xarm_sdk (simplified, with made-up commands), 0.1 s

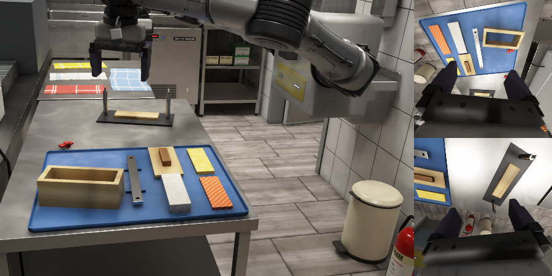R 516 -258 1124, 3 5 -100, 36 -93 -4, 94. L 592 226 1178, 1 -2 -100, 95 -31 2, 94. Base. Camera 634 1148 1415, -23 -89 -39, -97 23 6
right.set_servo_cartesian([515.6, -257.8, 1123.8, -177.7, -2.5, 20.9])
right.set_gripper_position(850)
left.set_servo_cartesian([592.3, 225.7, 1178.3, 179.1, 1.0, 72.1])
left.set_gripper_position(850)
base.move(0.0, 0.0, 0.0)

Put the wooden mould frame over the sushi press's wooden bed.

right.set_servo_cartesian([515.6, -253.8, 1122.9, -177.5, -2.5, 20.9])
left.set_servo_cartesian([592.3, 229.6, 1179.2, 179.2, 0.8, 72.1])
base.move(0.0, 32.8, 0.0)
